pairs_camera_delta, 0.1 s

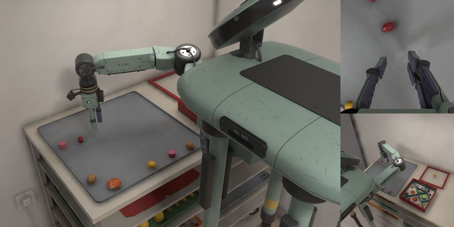R -290 34 1379, 3 82 57, -5 -57 82, 44. Base. Camera 868, -1 -83 -55

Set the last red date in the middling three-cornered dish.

position x=-39 y=+14 z=-8 rotation rx=-0.6 ry=-5.6 rz=-2.5 | base forward=+0 left=+0 turn_left=+0.0
